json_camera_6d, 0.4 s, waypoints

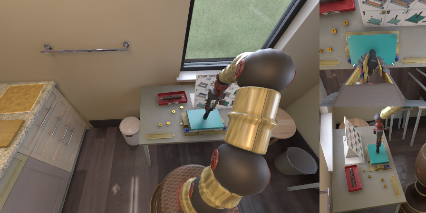R 347 14 934, 0 60 80, 100 -6 4, 27. Base. Camera 951, 0 -60 -80
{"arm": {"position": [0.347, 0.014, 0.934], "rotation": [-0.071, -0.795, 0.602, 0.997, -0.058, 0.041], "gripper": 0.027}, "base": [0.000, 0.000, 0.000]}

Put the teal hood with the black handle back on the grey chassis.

{"arm": {"position": [0.347, 0.014, 0.933], "rotation": [-0.071, -0.796, 0.601, 0.997, -0.059, 0.041], "gripper": 0.038}, "base": [0.000, 0.000, 0.000]}
